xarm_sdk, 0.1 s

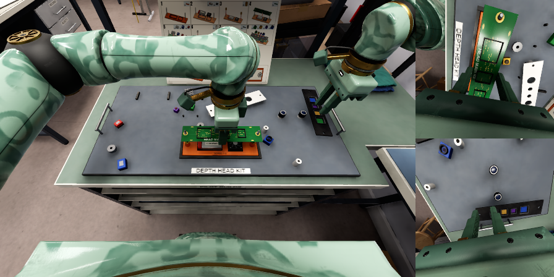R 496 -333 112, 0 1 -100, 100 -1 0, 25. L 417 -39 95, 0 0 -100, 100 -1 0, 51. Base. Head 0 58. Camera 171 0 454, 53 0 -85, 0 -100 0
right.set_servo_cartesian([495.8, -333.4, 111.9, 180.0, -0.5, 89.7])
right.set_gripper_position(193)
left.set_servo_cartesian([417.1, -38.6, 94.7, 179.8, 0.0, 89.6])
left.set_gripper_position(393)
base.move(0.0, 0.0, 0.0)
head.move(0.0, 58.0)

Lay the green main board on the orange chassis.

right.set_servo_cartesian([496.0, -333.2, 111.8, 180.0, -0.5, 89.7])
left.set_servo_cartesian([416.7, -38.8, 71.0, 179.8, 0.1, 89.5])
left.set_gripper_position(316)
head.move(-0.1, 57.9)
